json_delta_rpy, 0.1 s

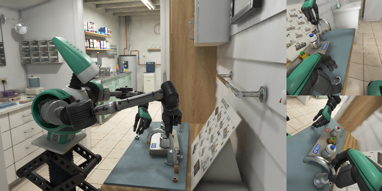R 619 -215 145, -1 2 -100, 0 100 2, 13, tips 16 32 124, 24 61 125, 6 59 126, -9 40 60, -21 40 54. L 421 45 60, -31 -27 -91, -59 80 -4, 43, tips 15 -18 124, 24 -76 125, 6 -76 125, -10 -40 66, -21 -39 59. Base. Camera 713 -1161 470, -20 96 -17, 98 20 -2

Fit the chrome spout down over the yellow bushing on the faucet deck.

{"right": {"position": {"x": 0.1, "y": -0.2, "z": 10.5}, "grip": 0.00, "ring": {"ring_x": 0.0, "ring_y": 0.4, "ring_z": -0.9}, "little": {"little_x": -0.2, "little_y": 0.5, "little_z": -0.9}}}
